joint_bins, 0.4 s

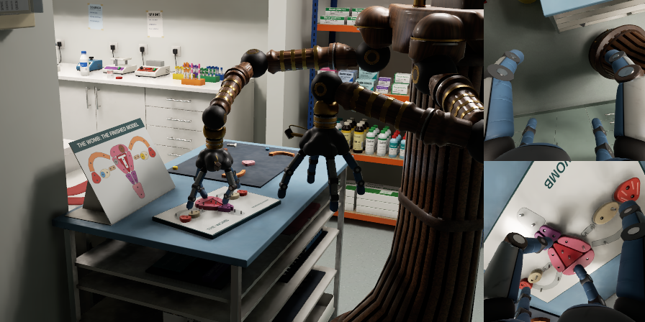R joints 25 86 -108 89 86 -71 112, 706 -57 53, 0 0 -100, 68 -73 0, 70, tips 0 -45 179, 130 0 169, 0 45 179, -131 0 169. L joints 86 78 -83 131 85 -103 132, 479 432 234, 0 0 -100, -2 -100 0, 195, tips 0 110 179, 110 0 179, 0 -110 179, -110 0 179. Torso joints 398. Base. Camera 964 1904 774, -17 -94 -29, -98 17 1

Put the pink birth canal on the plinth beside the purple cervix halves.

156 139 129 158 129 126 90 78 128 132 127 127 128 129 128 122 127 129 128 129 128 128 128 128 128 128 128 255 128 128 128 128 128 128 128 128 128 128 128 128 129 128 128 128
